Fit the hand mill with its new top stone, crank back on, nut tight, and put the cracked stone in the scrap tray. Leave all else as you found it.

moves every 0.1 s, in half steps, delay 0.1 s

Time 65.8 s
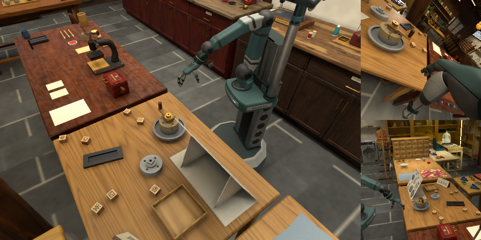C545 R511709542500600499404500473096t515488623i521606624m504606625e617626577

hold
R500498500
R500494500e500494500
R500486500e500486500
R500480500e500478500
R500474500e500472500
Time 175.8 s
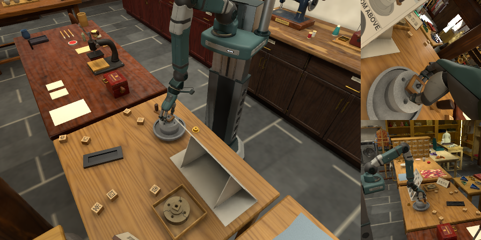C545 R480715472494600505440501420045t515516625i521576626m504576626e504575501

Rt500492500i500509500m500510500
Rt500492500i500508500m500507500
R499502502t500496500i500504500
hold
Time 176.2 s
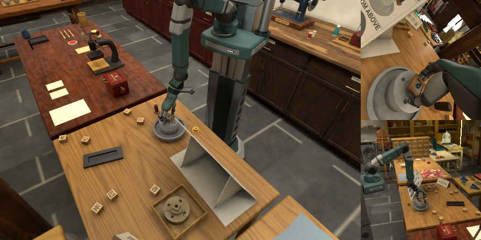C545 R480715472494600505440501420061t515509625i521584626m504584626e504575501

R502490501
R504468500499498502500
R514458504495496509500t500488500i500512500m500512500
R530460509487490518500t500481499i500519499m500522499
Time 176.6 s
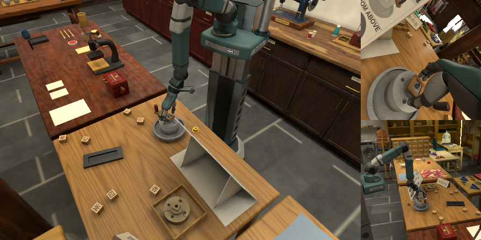C545 R481711472493600505440499420062t515508625i521585626m504585626e506571502

R546474514483486525500t500482498i500516499m500519499
R554488514479484527500
R559502515479484527500i500504499
R564512518482482526500t500498500
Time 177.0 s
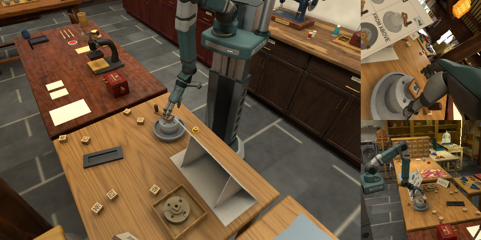C545 R489707475476597491450479416096t515489623i521604625m504606625e508575498

R570522519486478527500
R579536520493474524500
R578548517502472520500
R569556514512470514500
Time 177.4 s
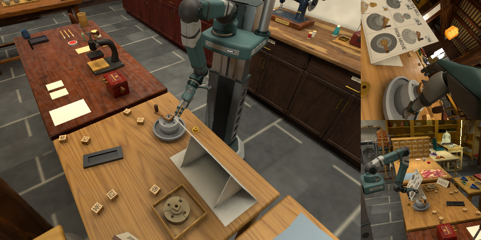C545 R504712478462590478469466411096t515488623i521606624m504606625e511593488

R557556511521472512500
R549554508523472509500
R539544505519476507500
R528532503515482507500
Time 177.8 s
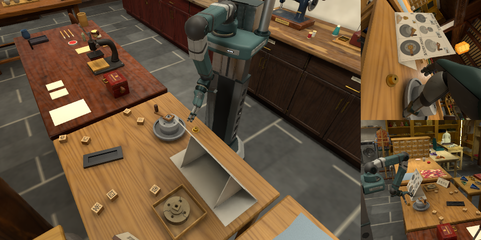C545 R515723481458589483491477403096t515488623i521606624m504606625e517603483

R519520504510488503500
hold
R504502500503498499500
hold
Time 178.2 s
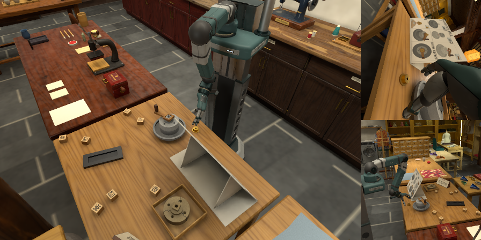C545 R518726481457589485498482402096t515488623i521606624m504606625e519604481

hold
hold
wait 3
Ri499500500m500496500
Ri497500500m500477497
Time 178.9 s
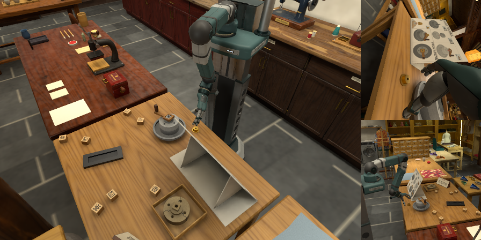C545 R518727481457589485498483401096t515488623i521606624m504605625e519604481

Ri496500500m501449480
Ri495500500m502445457
Rm502466457
Rm501488474
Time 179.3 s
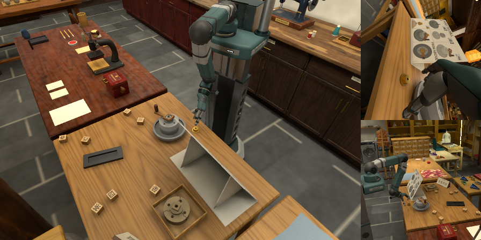C545 R518726481457589485498483401073t515488623i516605624m506546586e519604481

hold
Rm500499495
hold
hold
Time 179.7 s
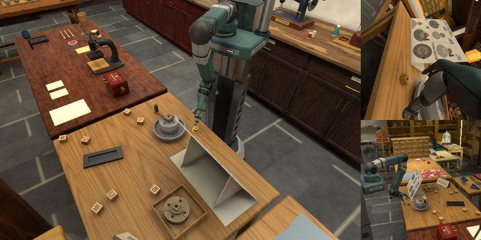C545 R518727481457589485498483401071t515488623i515604624m506544575e519604481

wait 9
R502506489504496500500t500508501i500495501
R502510478510492499500t500517501i500487501
R502514466516488500500i500488501
R504518463521486501500t500513500i500492499
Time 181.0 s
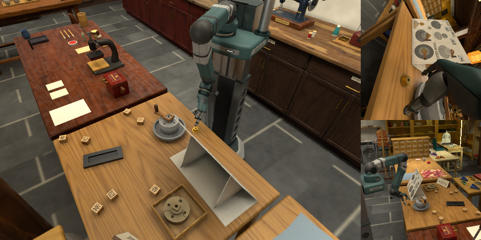C545 R518728478458590488502488401054t515500624i515593627m506543575e521601481

R504522467518486501500t500514500i500492499
R503524476513490501500t500514500i500490499
R502528485507494500500t500506500i500488500
R502530492t500503500i500495500
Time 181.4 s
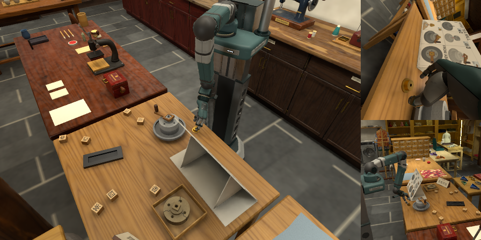C545 R518733472458590494511499401032t515516624i515582625m506543575e524600480

R503530499503498499500t500502500i500495500
R501526498i500496500
R500516500500500500500t500499500i500499500
Rt501506499i501494499m500500499
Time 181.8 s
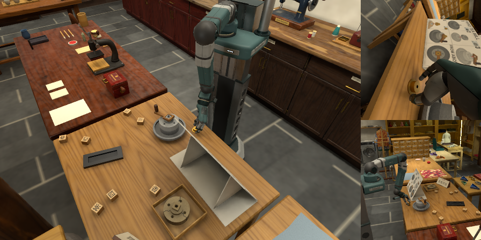C545 R519739472458591496512501401027t515518624i515575625m506543574e524605479

Rt500502500i500499500m501500500
Rt500505500i500494500m500500499
Ri499497501m500500501
Rt500504500i500496500
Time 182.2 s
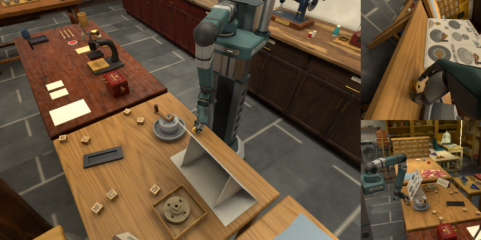C545 R519739472458591495512500401021t515521624i516571625m506543574e524605479

Rt500503500i500495500
Rt500504500i500494500
hold
Rt500499500i500499500
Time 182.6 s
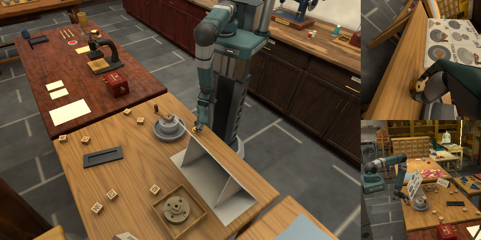C545 R519739472458591495512500401015t515525624i515567626m506543575e524605479

Rt500504499i500495498m500500499
R500502500t500510498i501490497m500500497
R500498500t501513497i502487496
R500484500i502489497m500500497
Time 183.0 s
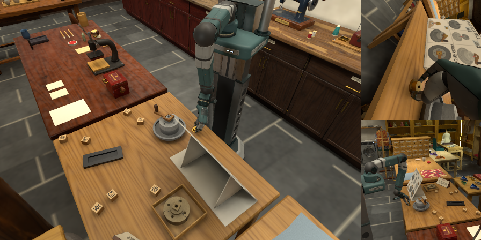C545 R519739472458591495512500401014t515525624i515565625m506543572e524605479

R500466500t501513497i501488497m500500497
R500440500i501488497m500500497
R498420499m500500497
R491408499500502500500m500500497
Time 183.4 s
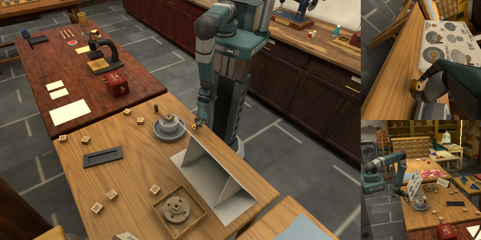C545 R519728472458591495512500401013t515526624i515565625m506544569e525593481

R476408502500506500500
R442426500500516500500m500500497
R412450498500522500500
R396464498500526500500m500500497
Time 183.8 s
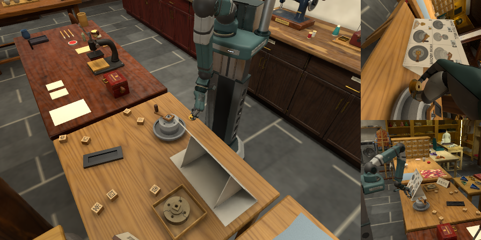C545 R508712472458591499502500400013t515526624i515565625m506544565e520576489

R392468500500526500500
R397470501500522500500
R404472500500520500500m500501499
R428484503500514500500
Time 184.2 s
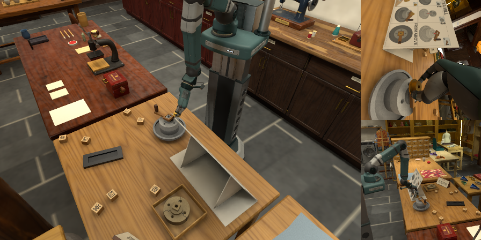C545 R488706471459591506485500401014t515526624i515565625m506544563e512569499

R454498503500508500500
R476502502499504502500
R489502503
R496500502
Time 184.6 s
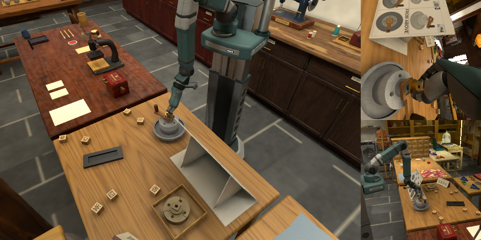C545 R481706472458591508481500402014t515526624i515565625m506545563e509569501

hold
hold
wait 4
R498508499501502498500
R496514500499504497500
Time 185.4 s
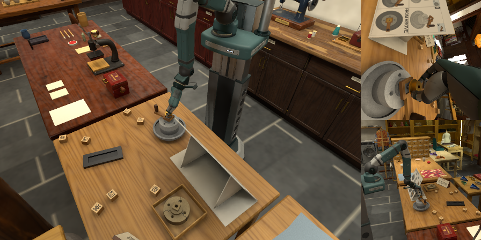C545 R481707472459591508480500402014t515526624i515565625m506545563e508569501

R497516501
R500512500
R500510500
R500508500
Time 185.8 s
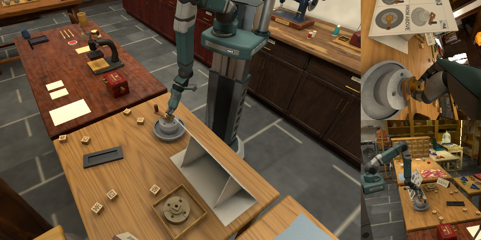C545 R481710472460591508479500402014t515526624i515565625m506545563e507572500

R500506500
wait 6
Rt500506499i501494499
Rt500501500i500499500
Rt500498500i500502500
Rt500496500i500503500
hold
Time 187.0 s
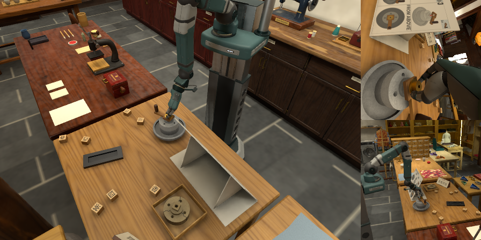C545 R481711472460591508479500402017t515524624i515567626m506545563e507573499

Ri500502500
Rt500501500i500503500m500499505
Rt500501500m500500506
R511502497500496500500m500500507
R530502493502490501500m500500506
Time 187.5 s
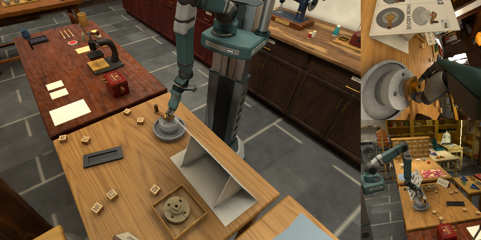C545 R481711472460591508479500402020t515523624i515571626m506544568e507573499

R537500501501490503500m500499505
R527500521m500500502
R490500532500506500500m500500502
R439500528501516498500
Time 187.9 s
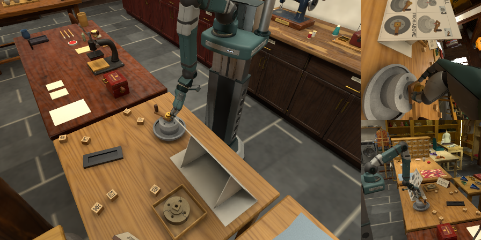C545 R487711474458590507484500401020t515523624i515571626m507543573e508573498

R425502504501516498500
R449504472500504500500i500491499
R504500455500492500500
R561498462500482500500i500499500
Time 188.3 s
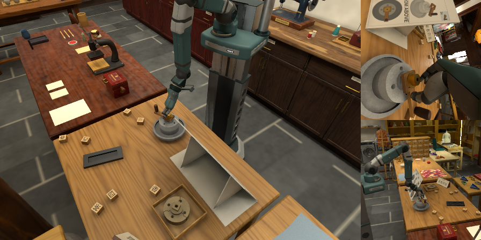C545 R476711471459591509478500402019t515523624i515571625m507543574e506574500

R573500495500486500500
R546498532500496500500
R494500548500510500500t503506500
R440500538500518500500t501502500
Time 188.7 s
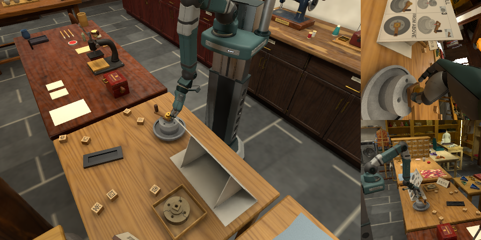C545 R487711473458591507484501401020t515522624i515571626m507543574e508573498

R426502507500516500500
R449504472500504500500t500499500i500491499
R504500455500492500500
R561498462502482501500i500499500
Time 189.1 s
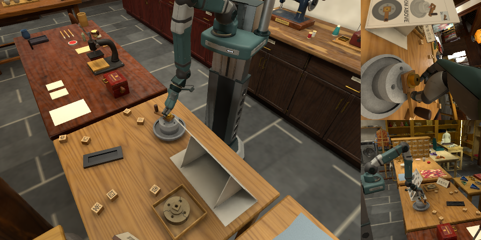C545 R476711471459591509478500403019t516523624i515571626m507543574e506574500

R573500495500484500500
R546498532500496500500t505509500
R494500548500510500500
R440500538498518499500t500502500
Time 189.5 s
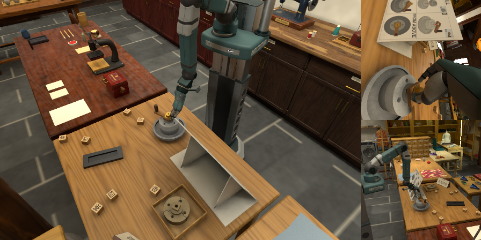C545 R487711473458590507484501401020t515522625i515571626m507543574e508573498

R426502507500516500500
R449504472501504498500t500499500i500491499
R504500455500492500500i500496499
R562498463500482500500i500499500
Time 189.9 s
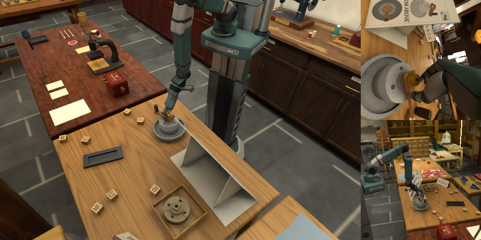C545 R476711471459591509478500403019t515523625i515570626m507543574e506574500

R575500496500484500500i500501500
R546498532500496500500t506508499
R493500547500510500500
R438500537500518500500t500502500
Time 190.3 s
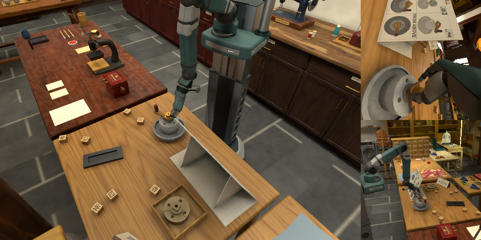C545 R487711473458591507484500401020t516522624i515571625m507543574e508573498

R426502507500514500500t499500500
R451504473500504500500i499491499
R504500455500492500500
R561498462500482500500i500499500
